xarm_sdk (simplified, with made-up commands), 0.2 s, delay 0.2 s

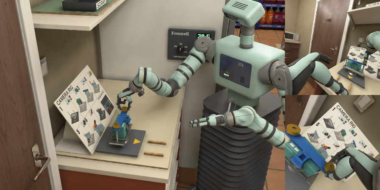R 601 -234 162, 0 -1 -100, 66 -75 0, 13, tips 9 22 105, 15 58 106, 6 37 60. L 434 88 183, 26 -86 -45, -95 -16 -25, 81, tips 13 10 103, 18 -89 104, 3 -89 105. Base. Camera 1340 871 952, -54 -70 -48, -79 61 -1
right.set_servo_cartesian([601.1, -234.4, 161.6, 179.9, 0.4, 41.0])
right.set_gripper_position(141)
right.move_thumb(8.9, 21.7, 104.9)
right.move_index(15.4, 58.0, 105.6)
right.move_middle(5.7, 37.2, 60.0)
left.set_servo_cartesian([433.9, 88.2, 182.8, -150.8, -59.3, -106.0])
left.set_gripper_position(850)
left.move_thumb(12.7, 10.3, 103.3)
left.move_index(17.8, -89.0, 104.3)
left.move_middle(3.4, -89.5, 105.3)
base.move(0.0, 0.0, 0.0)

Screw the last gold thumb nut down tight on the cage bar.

right.set_servo_cartesian([601.1, -234.0, 161.9, 179.9, 0.4, 40.9])
right.set_gripper_position(203)
right.move_thumb(14.4, 17.3, 105.1)
right.move_index(12.0, 62.2, 105.5)
right.move_middle(5.7, 37.2, 60.1)
